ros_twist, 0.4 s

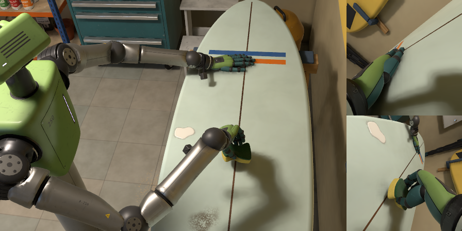R 630 86 960, 40 3 -91, -8 100 0, 32, tips 17 19 125, 21 66 126, 4 64 126, -13 60 122, -28 59 109. L 637 592 832, 44 11 -89, -86 -22 -45, 30, tips 55 -104 75, 27 -143 97, 5 -154 102, -18 -145 98, -40 -123 86. Camera 625 -769 2075, -14 66 -73, 99 10 -10

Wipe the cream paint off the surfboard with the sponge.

right_twist: {linear: {x: -0.168, y: 0.170, z: 0.000}, angular: {x: -0.01, y: 0.01, z: 0.25}}
right_gripper: {position: 0.018}
right_thumb: {thumb_x: -0.001, thumb_y: -0.002, thumb_z: 0.001}
right_index: {index_x: 0.000, index_y: 0.000, index_z: 0.000}
right_middle: {middle_x: 0.000, middle_y: 0.000, middle_z: 0.000}
right_ring: {ring_x: -0.002, ring_y: -0.002, ring_z: 0.000}
right_little: {little_x: 0.000, little_y: -0.003, little_z: 0.000}
left_twist: {linear: {x: 0.000, y: 0.000, z: 0.000}, angular: {x: 0.00, y: 0.00, z: 0.00}}
left_gripper: {position: 0.028}
left_thumb: {thumb_x: 0.000, thumb_y: 0.000, thumb_z: 0.000}
left_index: {index_x: 0.000, index_y: -0.002, index_z: -0.004}
left_middle: {middle_x: 0.000, middle_y: 0.000, middle_z: 0.000}
left_ring: {ring_x: 0.000, ring_y: 0.000, ring_z: 0.000}
left_little: {little_x: 0.001, little_y: -0.003, little_z: -0.005}
